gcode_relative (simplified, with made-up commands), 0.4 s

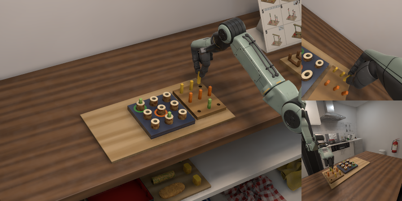R 622 58 127, 0 0 -100, 100 -5 0, 0, tips 19 39 149, 22 63 151, 8 52 83, -13 49 73. Camera -551 975 1174, 66 -41 -63, -50 -87 3

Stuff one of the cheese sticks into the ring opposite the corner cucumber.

G91 G1 X-53.8 Y73.8 Z2.9 A0.0 B-0.2 C-2.1 S0.0
M100 (middle) -0.1 1.4 -1.3
M100 (ring) -1.0 0.3 -0.9
